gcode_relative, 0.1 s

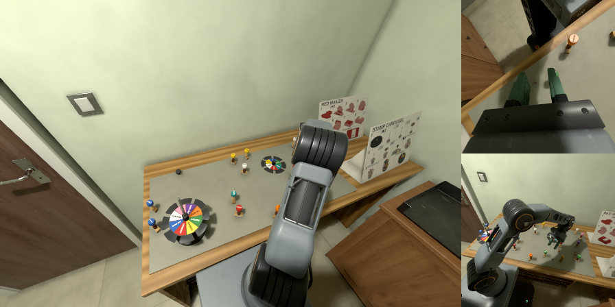R 306 -310 169, -61 33 -73, 47 88 1, 34. Base. Camera 18 135 674, 70 -27 -66, -37 -93 0

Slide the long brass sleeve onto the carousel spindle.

G91 G1 X-1.9 Y-22.5 Z-10.2 A0.1 B-0.6 C1.4 S34.2
